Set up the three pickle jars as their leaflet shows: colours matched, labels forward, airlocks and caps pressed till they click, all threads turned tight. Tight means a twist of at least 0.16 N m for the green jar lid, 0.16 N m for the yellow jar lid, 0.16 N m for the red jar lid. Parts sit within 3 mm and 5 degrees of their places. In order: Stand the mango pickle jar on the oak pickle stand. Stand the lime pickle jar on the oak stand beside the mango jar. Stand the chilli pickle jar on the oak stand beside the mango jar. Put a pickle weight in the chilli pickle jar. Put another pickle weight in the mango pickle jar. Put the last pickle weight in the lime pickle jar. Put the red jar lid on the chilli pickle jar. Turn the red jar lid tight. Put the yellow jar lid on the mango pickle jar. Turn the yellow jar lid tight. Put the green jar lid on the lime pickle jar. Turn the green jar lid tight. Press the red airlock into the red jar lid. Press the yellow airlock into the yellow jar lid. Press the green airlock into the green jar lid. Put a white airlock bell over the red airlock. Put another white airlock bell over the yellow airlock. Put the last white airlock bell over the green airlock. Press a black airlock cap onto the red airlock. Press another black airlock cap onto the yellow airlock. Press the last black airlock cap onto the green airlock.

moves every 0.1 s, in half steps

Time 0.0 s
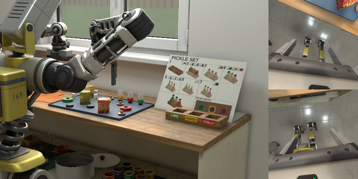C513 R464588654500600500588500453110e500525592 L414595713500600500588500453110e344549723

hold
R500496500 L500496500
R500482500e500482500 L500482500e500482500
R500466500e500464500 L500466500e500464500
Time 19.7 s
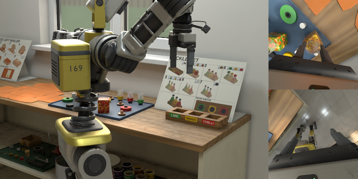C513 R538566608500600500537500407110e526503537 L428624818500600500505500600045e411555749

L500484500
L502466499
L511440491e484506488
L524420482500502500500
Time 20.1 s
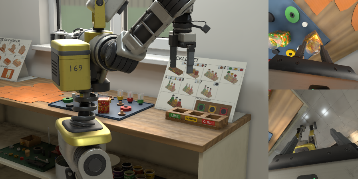C513 R538565608500600500537500407110e526503537 L429615816500600500505500600045e409555748

L553422463500508500500
L577440442500512500500
L594462430500516500500
L600480425500522500500e495508496
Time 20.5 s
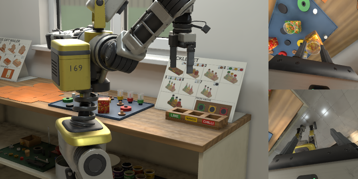C513 R538566608500600500537500407110e526503537 L446604804499600500516500599045e404555745

L602492424499526498500
L604496424499530498500
L605498422497534499500
L605498422497536499500
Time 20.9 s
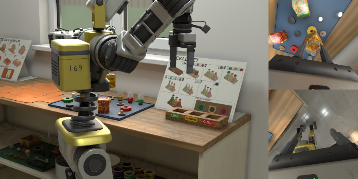C513 R538566608500600500537500407110e526503537 L468603787500600500538500592045e407555747

L604500424499536498500
L604498424499536498500
L603498423500536500500
L603496423500534500500
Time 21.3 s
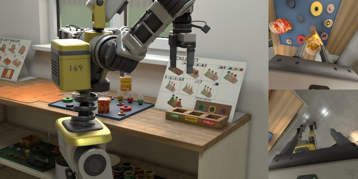C513 R538566608500600500537500407110e526503537 L490603770500600501562500579045e418551753

L602496424500534500500
L602496424499536498500
L602498424499536498500e598476518
L603496425500534500500e604472512
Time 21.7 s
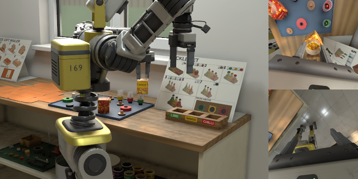C513 R538565608500600500537500407110e526503537 L512603753500600500580500560045e437547758

L601494426500534500500e610476504
L601496426500534500500e610480495
L600496425499534498500e609482486
L600498425499534498500e611488476
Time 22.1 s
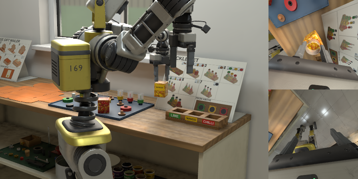C513 R538566608500600500537500407110e526503537 L534602736500600500593500537045e462542757

L603496425500530500500e614492465
L603496425500526500500e610494456
L602500424499522498500e607498446
L598504426499516498500e601502438
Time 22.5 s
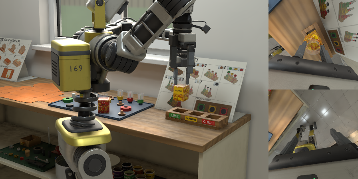C513 R538566608500600500537500407110e526503537 L556603720499600499598501519045e486541747

L589514433502510499500
L575524446502506499500
L549526465
L523524484
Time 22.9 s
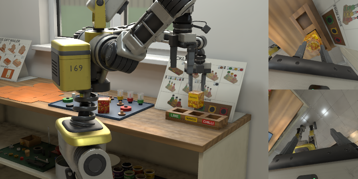C513 R539566608500600500537500407110e526503537 L570608709500600500599500515045e502544734

L506514499
hold
hold
hold
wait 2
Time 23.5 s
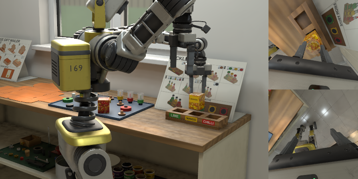C513 R538566608500600500537500407110e526503537 L570609709500600500599500515045e503545733

L500510500500502500500
L500522500
L500536500
L500544500
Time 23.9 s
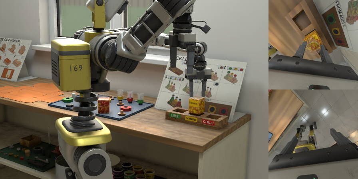C513 R538566608500600500537500407110e526503537 L570616709500600500599500515045e503548733

L500540500
L500530500
L500520500
L499514498
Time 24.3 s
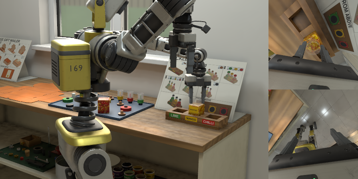C513 R538566608500600500537500407110e526503537 L570622709500600500599500515045e504552732

hold
hold
L500500500
L500500500500500500515
hold
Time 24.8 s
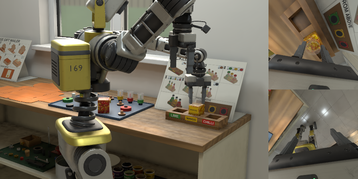C513 R538566608500600500537500407110e526503537 L570622709500600500599500515060e504552732

hold
hold
L500498500
L500492500
L500484500
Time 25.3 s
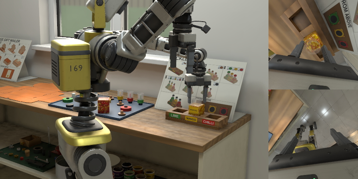C513 R538566608500600500537500407110e526503537 L570621709500600500599500515060e504551732

L500474500
L497468502
L480466509
L461466520500498500500
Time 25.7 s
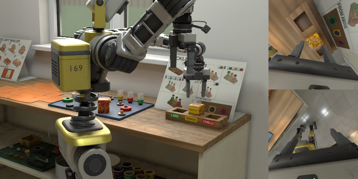C513 R539566608500600500537500407110e526503537 L567614710500600500599500515060e502548734

L433474536500492500500
L408482548500486500500
L393490554498480501500
L389492556498472501500e393488559
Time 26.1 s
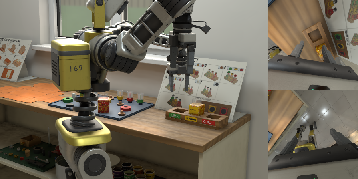C513 R538566608500600500537500407110e526503537 L547610721501600500596499527060e485545748

L388496557501464502500e390492549
L388496557501460502500e380500541
L388498557498458501500e381508529
L388498557498456501500e376514517
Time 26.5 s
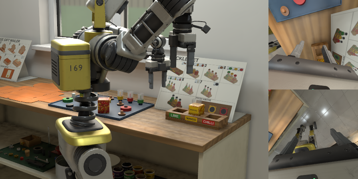C513 R538565608500600500537500407110e526503537 L523609734501600500584500554060e459545757

L388496557501456502500e377514506
L389498556501456502500
L389496556498456501500
L389496559498456501500
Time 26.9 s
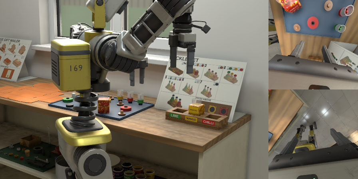C513 R538566608500600500537500407110e526503537 L499609747501600499561500579060e431549757

L390496558501456502500
L389496556501456502500e393530450
L389498556501456502500e404532444
L388498557501458502500e415530440
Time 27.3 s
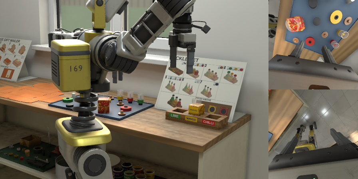C513 R538566608500600500537500407110e526503537 L475608759501600500532500595060e406555747

L388496557501460502500e426524439
L389496556500462500500e439520441
L390498558500468500500e451512447
L392500557501476502500e463512455
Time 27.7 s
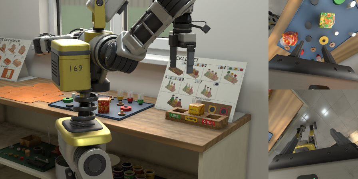C513 R538566608500600500537500407110e526503537 L451607772501600500506500600060e392560734

L401504552501484502500
L415510544500490500500
L441514529
L468514516501500502500
